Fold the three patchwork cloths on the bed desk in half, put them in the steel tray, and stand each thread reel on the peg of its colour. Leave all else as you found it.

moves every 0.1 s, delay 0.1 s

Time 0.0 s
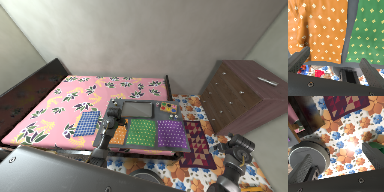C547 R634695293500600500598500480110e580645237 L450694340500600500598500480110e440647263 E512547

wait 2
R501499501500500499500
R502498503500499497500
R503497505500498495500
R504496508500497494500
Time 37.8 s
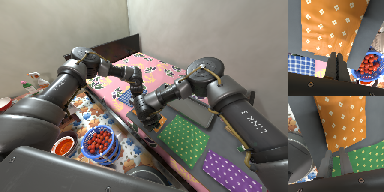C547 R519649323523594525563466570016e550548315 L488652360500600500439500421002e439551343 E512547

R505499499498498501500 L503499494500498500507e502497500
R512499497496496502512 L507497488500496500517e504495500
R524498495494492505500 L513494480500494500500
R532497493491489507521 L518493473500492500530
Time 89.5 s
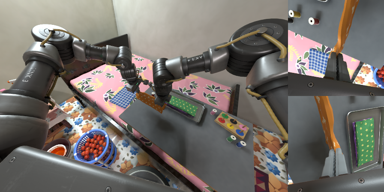C547 R534619352519593530549464580002e570523312 L493619377518594530451535420002e426531339 E512547

R537491543509497495500 L534491538509497494500
R538496545510497495500 L535497540510496494500
R538498546510496495500 L535498540510496495500
R538499545510496495500 L535499539510496495500e533512502
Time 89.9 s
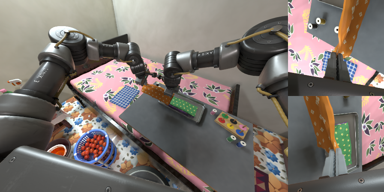C547 R552616372524586544541450576002e577524311 L508616395523587544459550424002e438535341 E512547

R538498545510496495500 L535498539510496494500e533510500
R536498543509496495500 L534499538509496495500e536514499
R534498540507497496500e518518502 L532498536508497496500e537515496
R530499536505497498500 L528500531505497498500
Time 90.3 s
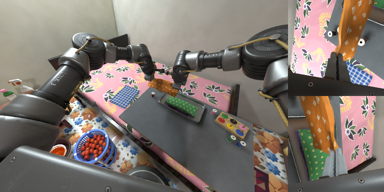C547 R565615388526580554534440572002e583530312 L521615409525580554465560428002e453540341 E512547

R527500532503497499500 L525500528503497499500
R520500524 L519500521
R513500516 L513499514501499499500
R506500508500499500500e504509501 L506500507
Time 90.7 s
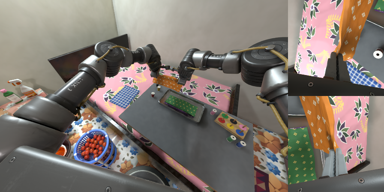C547 R574615399525579556532438572002e585535312 L529615418525579556468562428002e468546337 E512547

Re506508500
R500500501 L500500501
hold
hold
